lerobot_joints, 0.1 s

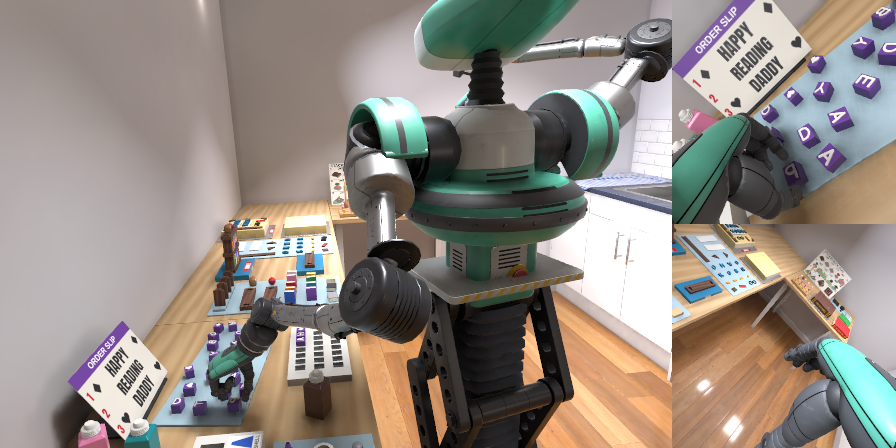R joints -3 125 28 121 105 -62 48, 413 -241 526, 0 0 -100, 100 0 0, 96, tips 15 -12 123, 21 106 124, 4 106 125, -13 107 122, -28 104 102. L joints -59 13 31 121 0 -50 66, 121 509 41, 1 0 -100, -39 -92 0, 19, tips 15 -23 125, 15 -70 125, 6 -43 73, -10 -40 66, -22 -39 60. Torso joints 455. Base. Camera -696 509 606, 93 -28 -25, -30 -95 -5
{"right_j1.pos": -3.3, "right_j2.pos": 124.5, "right_j3.pos": 27.8, "right_j4.pos": 121.3, "right_j5.pos": 104.7, "right_j6.pos": -62.5, "right_j7.pos": 47.5, "right_grip.pos": 100, "right_thumb_x.pos": 14.9, "right_thumb_y.pos": -12.0, "right_thumb_z.pos": 123.1, "right_index_x.pos": 21.1, "right_index_y.pos": 105.6, "right_index_z.pos": 124.2, "right_middle_x.pos": 3.9, "right_middle_y.pos": 106.3, "right_middle_z.pos": 125.3, "right_ring_x.pos": -12.6, "right_ring_y.pos": 106.7, "right_ring_z.pos": 121.6, "right_little_x.pos": -28.2, "right_little_y.pos": 104.3, "right_little_z.pos": 102.2, "left_j1.pos": -58.6, "left_j2.pos": 13.5, "left_j3.pos": 31.0, "left_j4.pos": 120.7, "left_j5.pos": -0.1, "left_j6.pos": -50.2, "left_j7.pos": 65.8, "left_grip.pos": 20, "left_thumb_x.pos": 14.9, "left_thumb_y.pos": -22.8, "left_thumb_z.pos": 124.6, "left_index_x.pos": 15.2, "left_index_y.pos": -70.5, "left_index_z.pos": 124.9, "left_middle_x.pos": 6.1, "left_middle_y.pos": -43.0, "left_middle_z.pos": 73.5, "left_ring_x.pos": -9.9, "left_ring_y.pos": -40.2, "left_ring_z.pos": 66.1, "left_little_x.pos": -21.7, "left_little_y.pos": -38.9, "left_little_z.pos": 59.6, "t1.pos": 455.1, "forward.pos": 0.0, "left.pos": 0.0, "turn_left.pos": 0.0}

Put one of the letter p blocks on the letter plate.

{"right_j1.pos": -3.3, "right_j2.pos": 124.5, "right_j3.pos": 27.9, "right_j4.pos": 121.3, "right_j5.pos": 104.8, "right_j6.pos": -62.6, "right_j7.pos": 47.5, "right_grip.pos": 100, "right_thumb_x.pos": 14.9, "right_thumb_y.pos": -12.0, "right_thumb_z.pos": 123.1, "right_index_x.pos": 21.1, "right_index_y.pos": 105.6, "right_index_z.pos": 124.3, "right_middle_x.pos": 3.9, "right_middle_y.pos": 106.3, "right_middle_z.pos": 125.3, "right_ring_x.pos": -12.6, "right_ring_y.pos": 106.7, "right_ring_z.pos": 121.6, "right_little_x.pos": -28.2, "right_little_y.pos": 104.3, "right_little_z.pos": 102.2, "left_j1.pos": -57.7, "left_j2.pos": 13.0, "left_j3.pos": 30.5, "left_j4.pos": 119.2, "left_j5.pos": -0.9, "left_j6.pos": -49.0, "left_j7.pos": 65.6, "left_grip.pos": 19, "left_thumb_x.pos": 15.2, "left_thumb_y.pos": -22.5, "left_thumb_z.pos": 123.8, "left_index_x.pos": 15.1, "left_index_y.pos": -70.7, "left_index_z.pos": 125.1, "left_middle_x.pos": 6.0, "left_middle_y.pos": -43.2, "left_middle_z.pos": 73.2, "left_ring_x.pos": -10.0, "left_ring_y.pos": -40.4, "left_ring_z.pos": 65.4, "left_little_x.pos": -21.5, "left_little_y.pos": -38.9, "left_little_z.pos": 59.6, "t1.pos": 454.1, "forward.pos": 0.0, "left.pos": 0.0, "turn_left.pos": 0.0}
